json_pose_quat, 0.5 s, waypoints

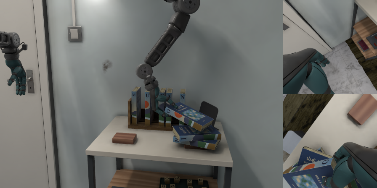R -23 -463 156, -27 -87 -41, 12 39 -91, 21, tips 16 26 124, 19 63 124, 3 62 124, -12 62 121. L 171 243 246, -55 11 -83, -80 23 56, 96, tips 15 12 123, 21 -106 124, 4 -106 125, -13 -107 122. Base. Camera -1154 -115 507, 96 -17 -23, -18 -98 0
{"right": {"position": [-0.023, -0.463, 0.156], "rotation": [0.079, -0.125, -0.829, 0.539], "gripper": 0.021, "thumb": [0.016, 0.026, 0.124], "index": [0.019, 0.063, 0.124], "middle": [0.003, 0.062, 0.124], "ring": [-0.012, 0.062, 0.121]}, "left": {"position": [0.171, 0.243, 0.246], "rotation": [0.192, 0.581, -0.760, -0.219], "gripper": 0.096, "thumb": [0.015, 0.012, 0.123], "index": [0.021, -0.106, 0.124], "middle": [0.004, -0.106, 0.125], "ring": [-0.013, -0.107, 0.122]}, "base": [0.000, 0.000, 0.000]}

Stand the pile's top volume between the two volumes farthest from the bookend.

{"right": {"position": [-0.054, -0.524, 0.240], "rotation": [-0.002, -0.147, -0.944, 0.295], "gripper": 0.006, "thumb": [0.015, 0.061, 0.110], "index": [0.020, 0.043, 0.117], "middle": [0.004, 0.054, 0.122], "ring": [-0.012, 0.060, 0.121]}, "left": {"position": [0.171, 0.242, 0.246]}}
